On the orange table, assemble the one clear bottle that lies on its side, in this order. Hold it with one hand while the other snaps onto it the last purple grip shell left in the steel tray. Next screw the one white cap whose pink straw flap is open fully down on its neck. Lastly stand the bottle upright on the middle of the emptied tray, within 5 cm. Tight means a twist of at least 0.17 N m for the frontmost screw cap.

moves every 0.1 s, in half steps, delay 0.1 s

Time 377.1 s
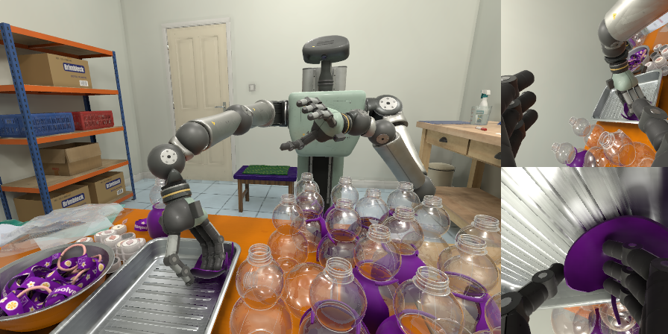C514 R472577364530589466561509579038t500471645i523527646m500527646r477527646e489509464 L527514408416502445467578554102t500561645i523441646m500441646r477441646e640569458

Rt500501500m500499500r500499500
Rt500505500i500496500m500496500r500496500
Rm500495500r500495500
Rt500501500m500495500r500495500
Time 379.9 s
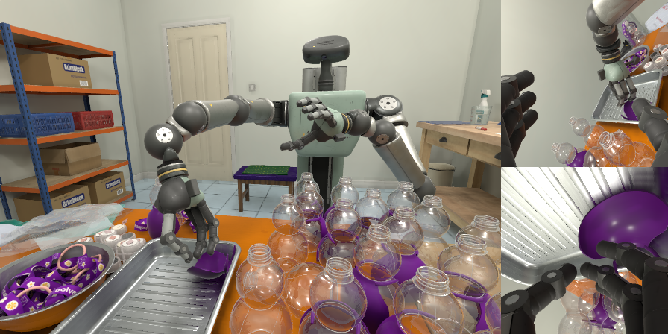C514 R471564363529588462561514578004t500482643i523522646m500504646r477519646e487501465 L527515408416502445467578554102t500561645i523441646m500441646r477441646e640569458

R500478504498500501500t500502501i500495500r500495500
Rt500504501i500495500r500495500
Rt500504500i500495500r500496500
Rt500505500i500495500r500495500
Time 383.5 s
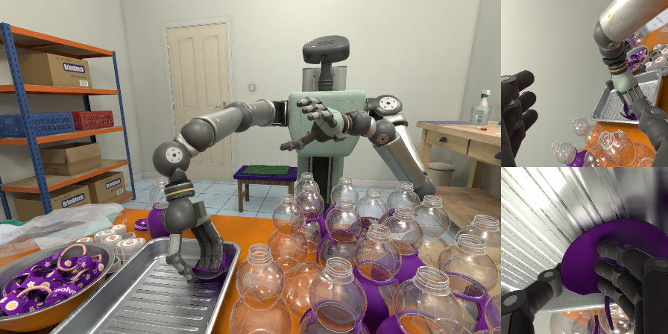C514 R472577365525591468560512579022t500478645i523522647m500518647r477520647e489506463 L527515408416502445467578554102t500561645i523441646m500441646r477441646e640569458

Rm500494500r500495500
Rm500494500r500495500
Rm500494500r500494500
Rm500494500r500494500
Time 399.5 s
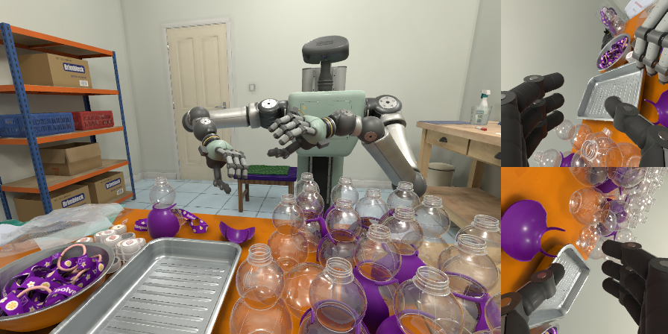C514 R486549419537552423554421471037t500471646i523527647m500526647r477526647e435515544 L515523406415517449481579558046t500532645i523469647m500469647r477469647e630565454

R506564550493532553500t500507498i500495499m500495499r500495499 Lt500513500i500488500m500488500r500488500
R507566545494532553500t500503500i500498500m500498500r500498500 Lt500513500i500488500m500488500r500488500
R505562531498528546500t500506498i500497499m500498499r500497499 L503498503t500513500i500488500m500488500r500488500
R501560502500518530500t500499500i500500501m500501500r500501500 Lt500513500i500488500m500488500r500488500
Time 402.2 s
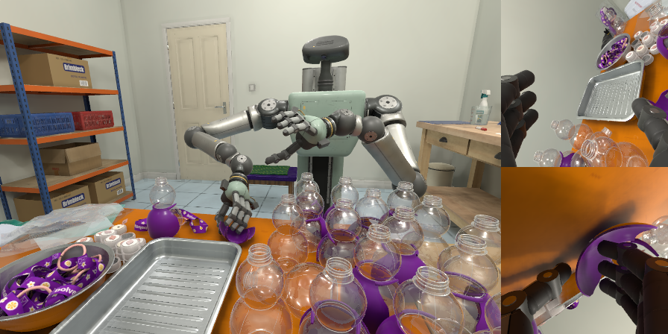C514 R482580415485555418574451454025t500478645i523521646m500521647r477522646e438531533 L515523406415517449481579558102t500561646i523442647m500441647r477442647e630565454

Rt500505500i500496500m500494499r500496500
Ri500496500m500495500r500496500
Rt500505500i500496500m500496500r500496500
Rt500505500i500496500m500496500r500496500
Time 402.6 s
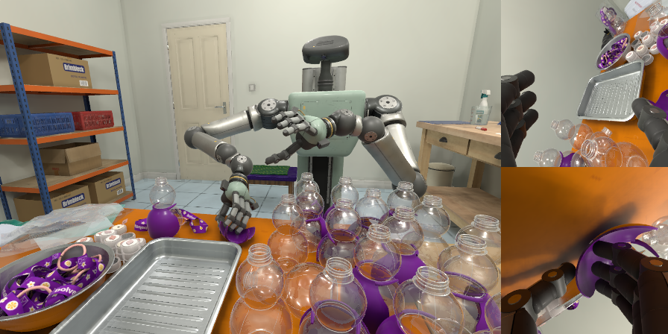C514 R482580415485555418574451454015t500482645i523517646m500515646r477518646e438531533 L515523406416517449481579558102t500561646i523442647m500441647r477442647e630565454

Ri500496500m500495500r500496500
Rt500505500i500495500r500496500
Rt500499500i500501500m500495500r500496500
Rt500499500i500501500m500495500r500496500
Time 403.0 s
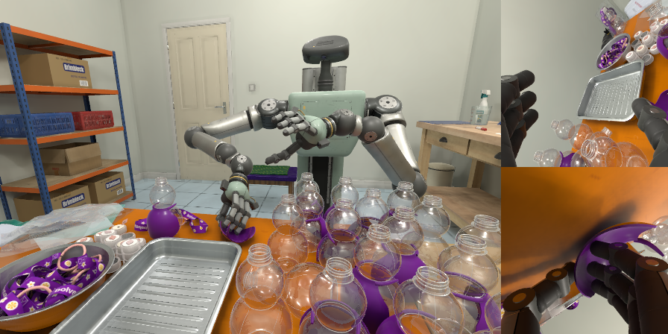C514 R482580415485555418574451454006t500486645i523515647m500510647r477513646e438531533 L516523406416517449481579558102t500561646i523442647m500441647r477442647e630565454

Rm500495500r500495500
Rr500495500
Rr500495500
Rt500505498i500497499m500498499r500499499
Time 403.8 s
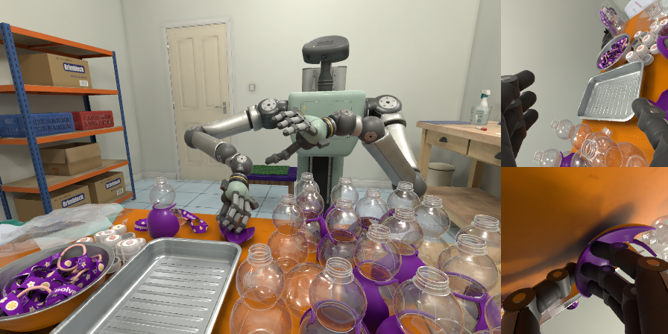C514 R482580415485555417574451454000t500488644i523515646m500504646r477508646e438531533 L516523406416517449481579558102t500561646i523442647m500441647r477442647e630565454

Rt500515494i500490497r500492497
R501496502t500517492i500489496m500491496r500491496
R501492502t500518492i500488496r500490496
R500486500
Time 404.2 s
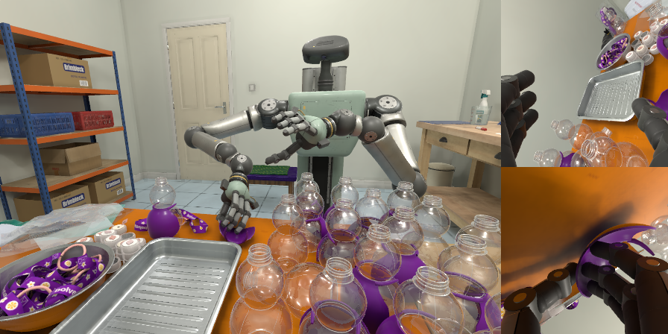C514 R482580415485555417574451454000t500488644i523515647m500504646r477509646e438531533 L516523406416517449481579558102t500561646i523442647m500441647r477442647e630565454

R500482500t500517492
R503478501t500511495i500493497m500493497r500492496
R503474501t500510496i500495498
R503458501499500498500r500491496
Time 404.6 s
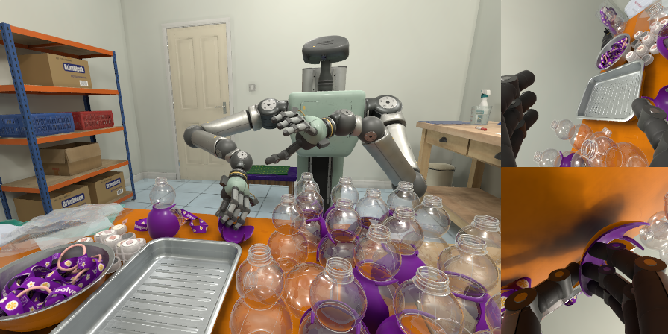C514 R482576415485555418574451454000t500489644i523512646m500504646r477509646e438530532 L515523406415517449481579558102t500561646i523442647m500441647r477442647e630565454

R504446500498502494500
R505452502492508477500
R508466503486512458500
R508478503482514449500
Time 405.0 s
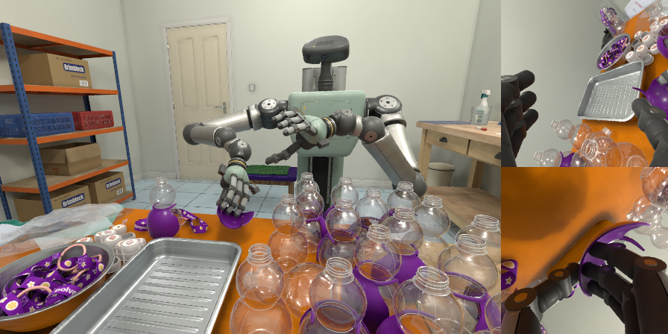C514 R483567415489553416565440454000t500489644i523513646m500504646r477509646e437527532 L516523406415517449481579558102t500561646i523442647m500441647r477442647e630565454

R508484503481514447500
R510488502483512446500t500512494i500493497m500492496r500490496
R510488502484510444500t500514493i500492496m500490495r500489495
R510488502486510443500t500516492i500491496r500488495
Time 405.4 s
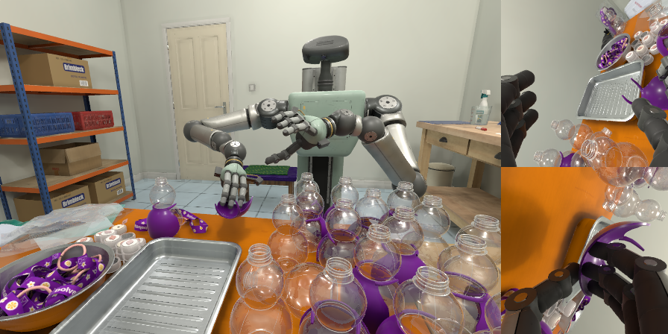C514 R485563415500544410530415458000t500489644i523513646m500504646r477509646e436525540 L515523406415517449481579558102t500561646i523442647m500441647r477442647e630565454

R508488503487510445500
R508488503490508446500
R510490502491506443500t500513494i500493497m500491496r500489495
R510490502491504443500t500511495i500494497m500492496r500490495
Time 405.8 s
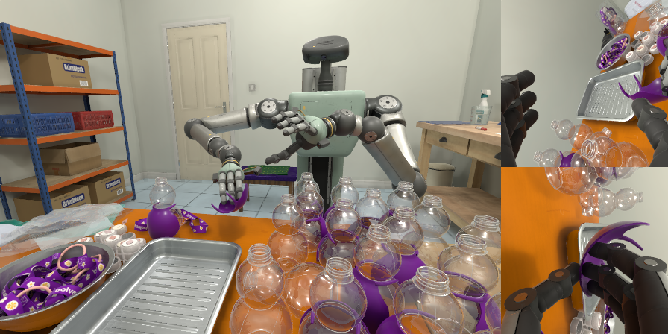C514 R487561415510534407488407465000t500489643i523512646m500504646r477509646e436523546 L515523406415517449481579558102t500561646i523442647m500441647r477442647e630565454

R510490502492502442500t500512494i500493497m500491496
R510488502495502443500t500514493i500492496m500490495r500488494
R510488502497500443500t500515492i500491496 L501500502499500498500
R510488502498498440500t500513494i500492497m500491496r500489495 L497506503496504491500
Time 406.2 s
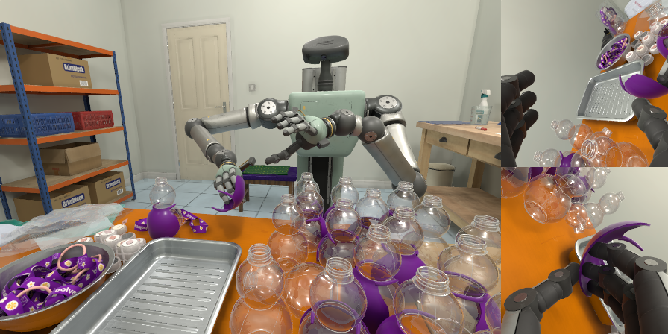C514 R489559416521523405448421469000t500489643i523512646m500504646r477509646e436523548 L515523406416517449481579558102t500561646i523442647m500441647r477442647e630565454

R510490502499496442500t500512495i500493497r500490495e501504497 L492514506493508483500
R510490502501496443500t500510496i500494498m500492497r500491496e501506497 L486524508489514474500
R509488500501494443500t500509496m500493497e501510497 L480530509486518467500
R510490502503492442500t500510496m500492497 L476534510483522461500
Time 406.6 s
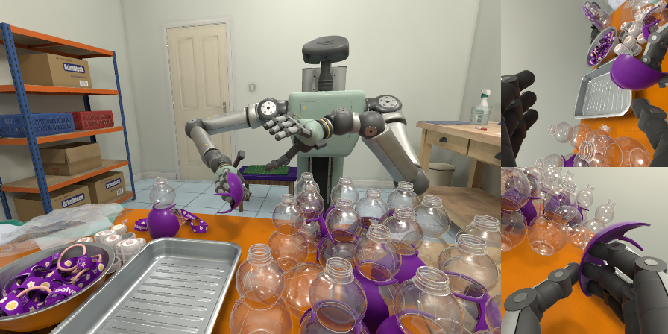C514 R490557416530513406422447468000t500489644i523512646m500504646r477509646e436524549 L513527407415525454495584554102t500561646i523442647m500441647r477442647e629561451

R509488500504492444500t500513495i500493497m500491496r500490495 L474536511483524461500
R510490502506490447500t500510496i500494498m500493497r500491496 L476534510483526461500
R510492502506490454500 L476534510487528464500
R507492501504494468500 L482528508488524472500
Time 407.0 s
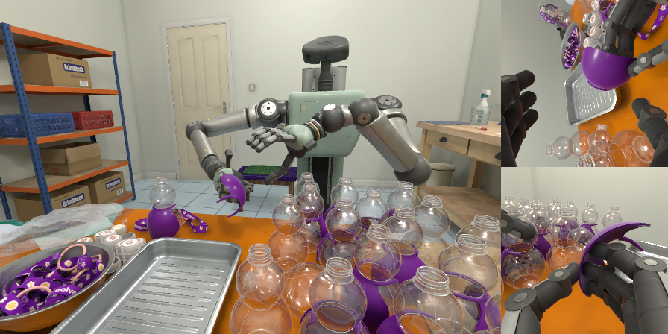C514 R492555416540501408409485461000t500489644i523513646m500504646r477509646e436526548 L507535410417544465529587541102t500561646i523442647m500441647r477442647e624549444

R504494500503496481500 L486522508490518478500
R503494501500498491500 L492512506494512485500
L495506504496508491500
hold
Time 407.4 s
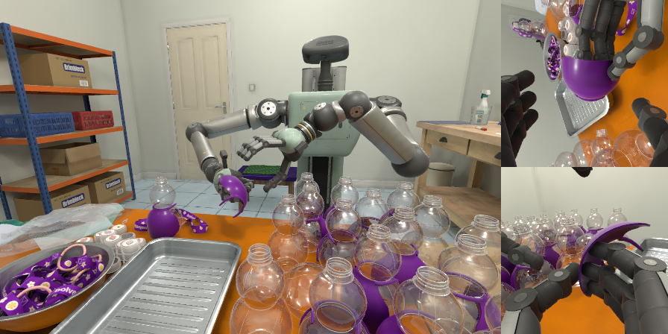C514 R493553416543496410410502457000t500489644i523513646m500504646r477509646e437528548 L504541411422556473549582528102t500561646i523442647m500441647r477442647e620542441

hold
hold
L485514496501500497500
L467528488502498495500
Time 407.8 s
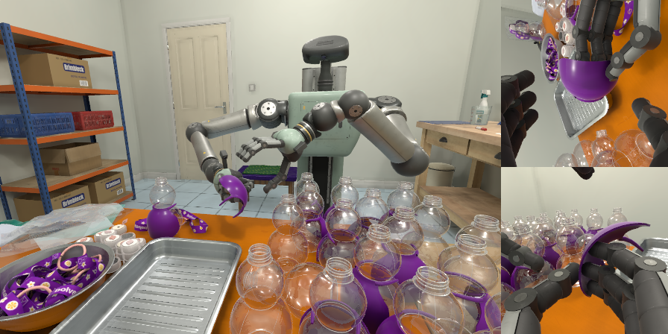C514 R493553416543496410410502457000t500489644i523513646m500504646r477509646e437528548 L503541411422557474550582528102t500561646i523442647m500441647r477442647e619541441

L459534485501496493500
L459534487
L465530489499498498500
L474522490
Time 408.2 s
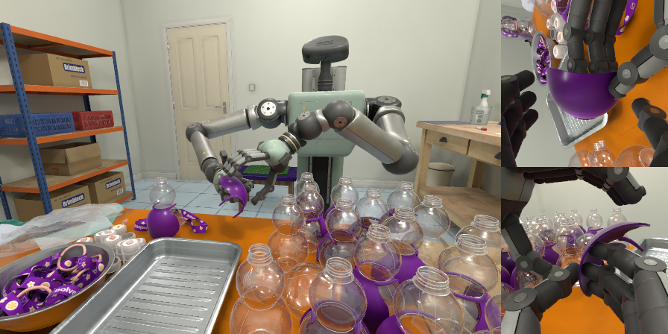C514 R493553416543496410410502457000t500489644i523513646m500504646r477509646e437528548 L494550408425561473554579529102t500561646i523442647m500441647r477442647e612539442

L479516492
L485512496
L493506499500500500500
hold
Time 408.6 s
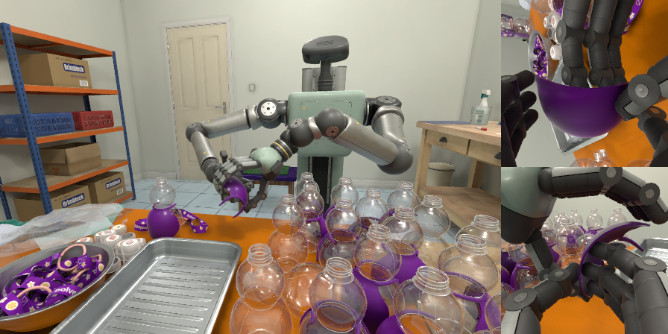C514 R493553416543496410410502457000t500489644i523513646m500504646r477509646e437528548 L489554406426561473554579529102t500561646i523442647m500441647r477442647e609540443

hold
Lt500498500i500501500m500501500r500501500
Lt500495500i500504500m500504500r500504500
hold
Rt500509496m500492496 Li500504500m500504500r500504500
Li500504500m500504500r500504500
Lt500503500i500499500m500504500r500504500
Li500499500m500499500r500504500
Lr500504500
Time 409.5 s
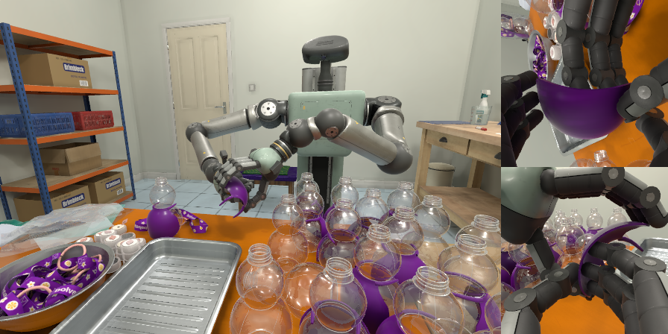C514 R493553416543496410410502457000t500488644i523512646m500504646r477508646e437528548 L489554406426561473554579530096t500559646i523444647m500445647r477448647e609539443

Lt500501499r500504500
Lr500504500
Lr500504500
Lr500504500
Lr500505500
hold
Lt500498500r500500499
Lt500488501i500504501m500504501r500503500
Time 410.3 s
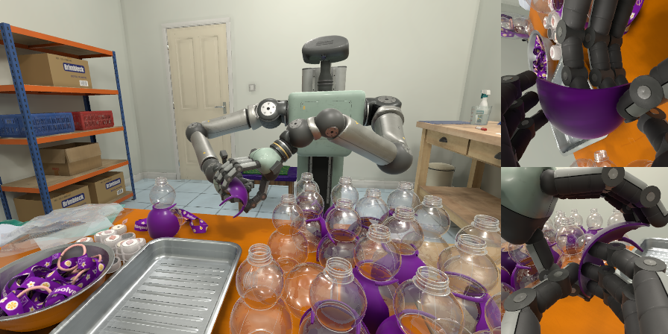C514 R493553416543496410410502457000t500488644i523512646m500504646r477508646e437528548 L489554406426561473554579529098t500560645i523444647m500444647r477455647e609539443

Lt500479501i500509501m500509501r500508500
Lt500474500i500513501m500512501r500512500
Lm500512500r500512499
Lt500476499i500514500m500514500r500513499
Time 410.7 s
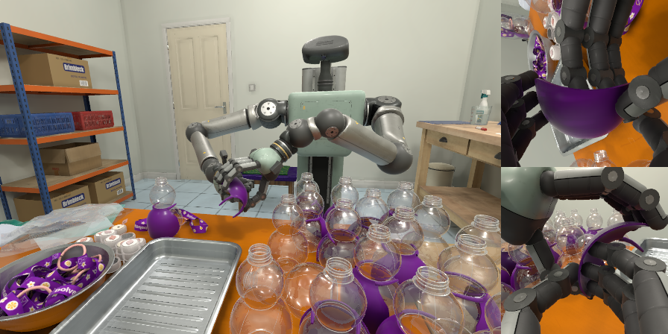C514 R493553416543496410410502457000t500488644i523512646m500504646r477508646e437528548 L489554406426561473554579529091t500554645i523446647m500446647r477456647e609539443

hold
Li500513500m500513500
hold
Rt500507498i500496498m500495498r500493497
Rt500502499i500499499m500498499r500498499
R502498504t500499500i500501500m500501500r500501500
hold
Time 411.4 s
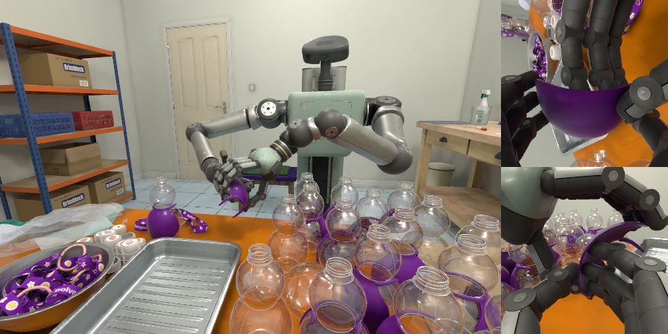C514 R493553416543496410410502457000t500487644i523512646m500504646r477509646e437528548 L489554406426561473554579529091t500555645i523447647m500446647r477457647e609539443

R502498504t500499500i500501500m500501500r500501500
R500498504i500502500
Rt500497500i500504500m500503500r500503500
Rt500493500i500506500m500508500r500508500
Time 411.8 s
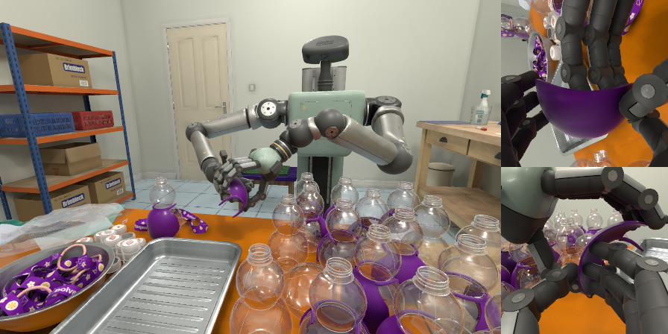C514 R493553417543496410410502457002t500486644i523514646m500505646r477510646e437528548 L489554406426561473554579529091t500555645i523447647m500446647r477457647e609539443

Rt500492500m500512500
Rt500495500i500502500
Rt500498500
R502498504
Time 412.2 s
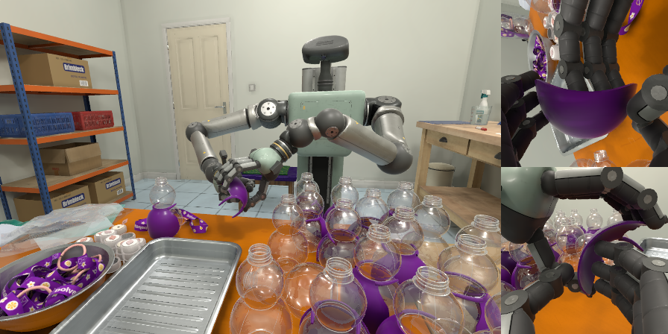C514 R493553417543496410410502457018t500479644i523519646m500515646r477517646e437528548 L489554406426561473554579529091t500555645i523447647m500446647r477457647e609539443

R498498512t500501500
R494500520m500501500
R490500528
R488498532
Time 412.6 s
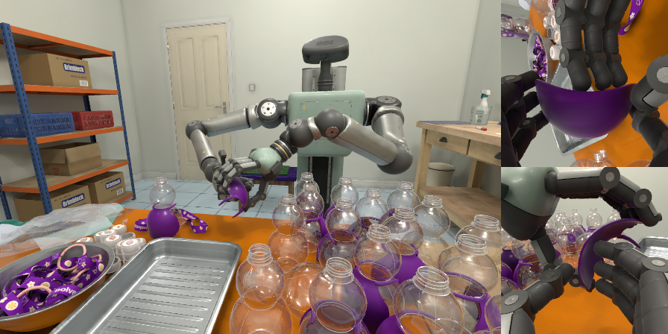C514 R491554420543496410410502457020t500480644i523519646m500518646r477518647e436526550 L489554406426561473554579529091t500555645i523447647m500446647r477457647e609539443

R488498532
R487500530502500499500 L505496502
R478494520512500497500 L521482508
R470486511519498498500 L539466516
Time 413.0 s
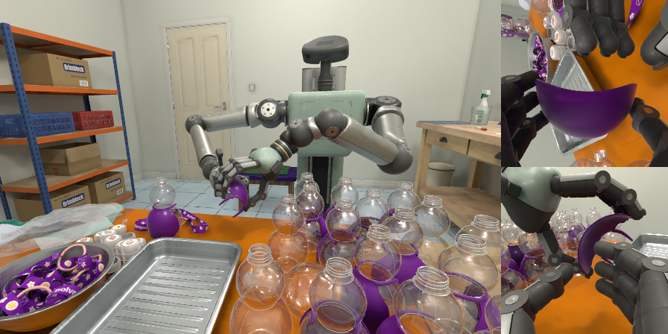C514 R488554426542498410410504457020t500480644i523519646m500518646r477518647e436520554 L490554406426561473554579530091t500555645i523447647m500446647r477457647e609539443

R472482497516496517500 L555454517494506496500
R479484483508492538500t500497500i500502500m500503500r500503500 L563446519489512490500
R492488471495488554500t500494500i500506500m500506500r500506500 L564442518480522480500e535420465
R502490464487486565500t500491500i500509500m500509500r500509500 L566440517473532473500e547380458
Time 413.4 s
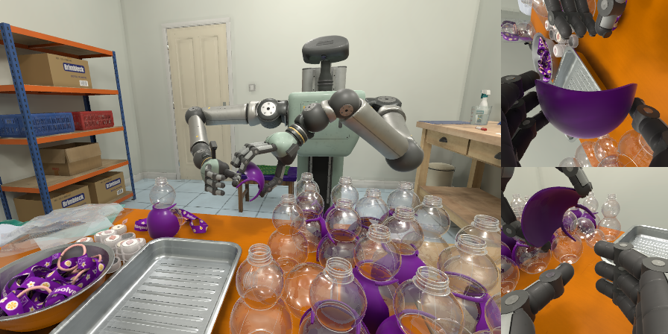C514 R482551424545513412412490454023t500479644i523519646m500519646r477519647e435510557 L502543410427563474560578521091t500555645i523447647m500446647r477457647e614537440

R506490463484484568500t500489500i500511500m500511500r500511500 L569442514469536470500e549374468
R507488460481480572500t500488500i500512500m500512500r500512500 L571442513469540468500e551370478
R507488460481478572500t500487500i500512500m500512500r500512500 L569448514471542469500e551370491
R507490462482476569500t500487500i500512500m500512500r500512500 L569454514474542470500e551380502
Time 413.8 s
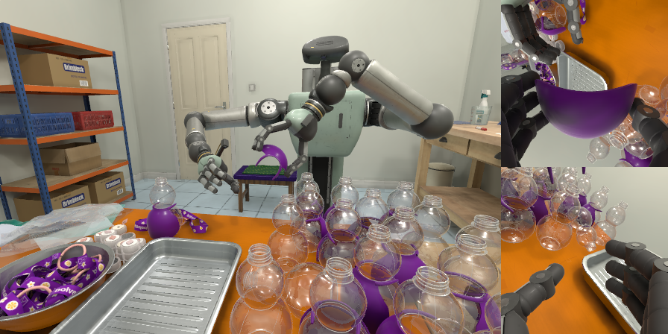C514 R483550415547525415437443448046t500468645i523532646m500532646r477532647e435516552 L516531413435573478576563485091t500555645i523447647m500446647r477457647e626511433

R507490462481474567500t500487500i500512500m500512500r500512500 L567460514475542472500e549390512
R507490462481472567500t500489500i500510500m500510500r500510500 L567466514476542471500e546396519
R507490462482470564500r500507500 L567472513477544473500e542400527
R506492463481468563500 L565476513480544474500e540408533
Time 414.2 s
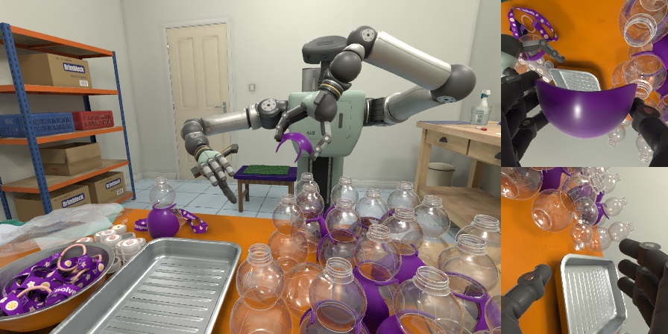C514 R484548406548537421485415451072t500454645i523545646m500544646r477544647e436523540 L531523415445582482576540449091t500555645i523447647m500446647r477457647e638486435

R507492460480464563500 L567482513480546474500e538414538
R507490460480462563500 L567484513482548473500e533420540
R507490462481462561500 L561490510485542476500e524440535
R507490462482460558500 L552494510488538481500e521452532
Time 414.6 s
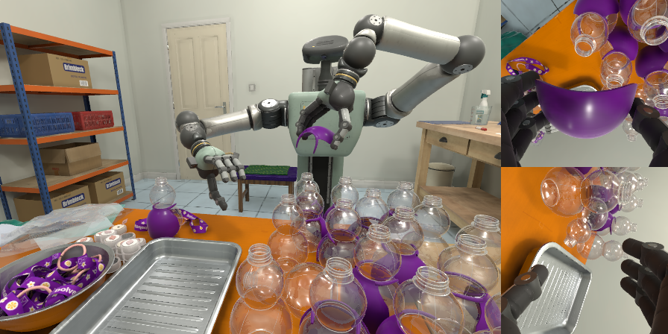C514 R485547397549548427538413468077t500452645i523546646m500546646r477547647e438524525 L545519418456589487559517421091t500555645i523447647m500446647r477457647e647467443

R509490461480458559500 L539498509492528486500e512468523
R509490461479456557500 L525496507494516492500
R507492460481454556500 L512498503498508494500
R507490460480452554500
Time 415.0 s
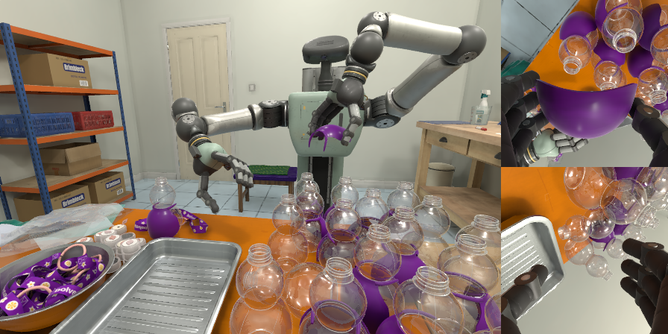C514 R486546389548559435577436499077t500452645i523547646m500546646r477547647e442519510 L552519419462592489544507410091t500555645i523447647m500446647r477457647e651460449

R507490462481450552500
R509490461480450550500e539446433
R509490461480448550500
R507490462481446547500
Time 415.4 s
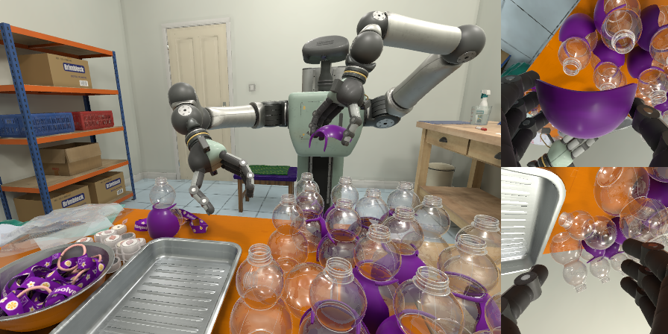C514 R487545381547567443588467534077t500452645i523547646m500546646r477547647e450509495 L552519419463592489544507410091t500555645i523447647m500446647r477457647e650459449

R507492462482444545500
R509496461482444543500
R516514456483448540500
R520536456487456534500
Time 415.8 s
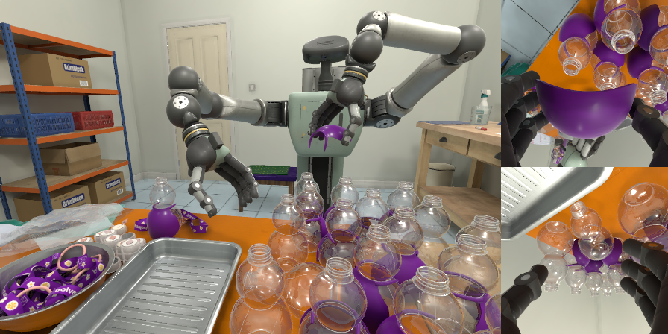C514 R488544372546576453570502571077t500452645i523547646m500546646r477547647e464497480 L552519419463592489544507410091t500555645i523447647m500446647r477457647e650459449

R522554466492474521500
R522562475495490509500
R516558487
R512536493
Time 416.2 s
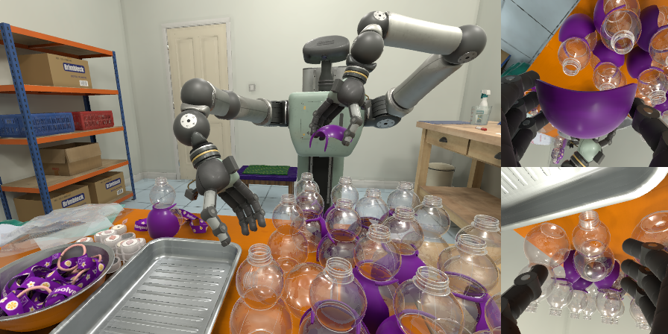C514 R493557363543580458551517584077t500452645i523547646m500546646r477547647e479497469 L552519419463592489544507410091t500555645i523447647m500446647r477457647e650459449

R507516497
hold
hold
hold
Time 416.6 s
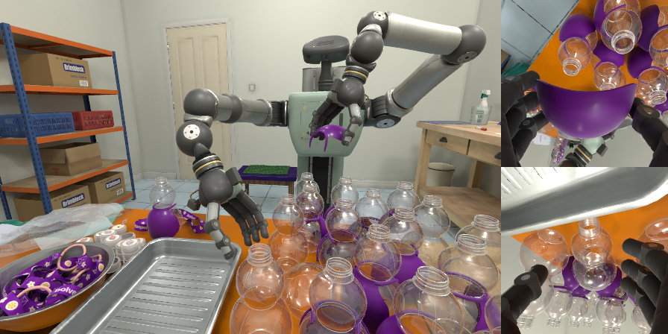C514 R494560362543580457552518584077t500452645i523547646m500546646r477547647e481500468 L552519419463592489544507410091t500555645i523447647m500446647r477457647e650459449

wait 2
R503498507
L501500502
hold
R502498506
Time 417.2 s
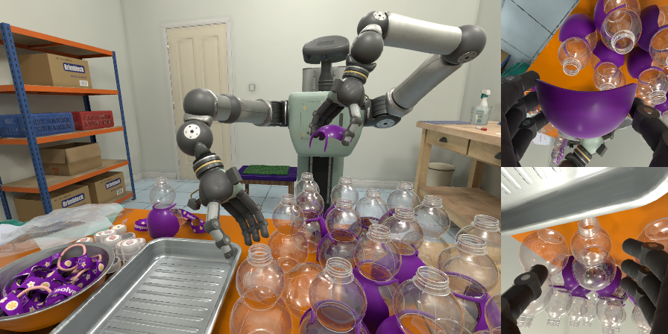C514 R494560362542580457552518584077t500452645i523547646m500546646r477547647e480500468 L552519419463592489544507410091t500555645i523447647m500446647r477457647e651459449

hold
hold
R516520497504506498500
R529542492507512495500
